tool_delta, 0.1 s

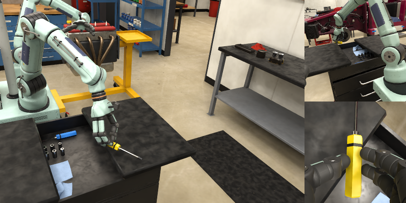R -124 690 893, 28 90 -33, -45 -18 -87, 15, tips 0 -19 175, 15 16 177, -15 20 178. L -439 461 1715, 13 7 -99, -99 1 -13, 152, tips 0 92 177, 15 -91 178, -15 -91 178. Camera 1748, 4 48 88, 100 -8 0

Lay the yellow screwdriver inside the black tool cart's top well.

R468515490494495518485t500529485i500481492m500474488 L500500500
